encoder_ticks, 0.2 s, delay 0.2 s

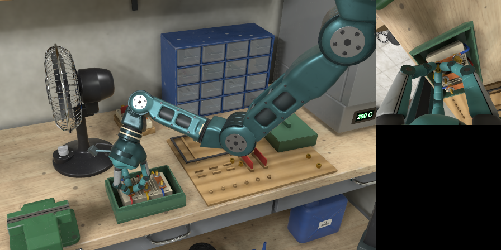R joints -15 28 76 38 -93 110, 517 191 75, 0 -1 -100, 3 -100 1, 10, tips 0 -14 151, 11 7 150, -12 7 151. Torso joints 824. Base. Camera -112 836 833, 48 -70 -53, -82 -57 2
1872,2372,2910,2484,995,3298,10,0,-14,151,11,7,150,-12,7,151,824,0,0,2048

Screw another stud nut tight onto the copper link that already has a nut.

1842,2304,3025,2339,1164,3646,16,0,-17,152,14,8,151,-15,9,152,825,0,0,2048
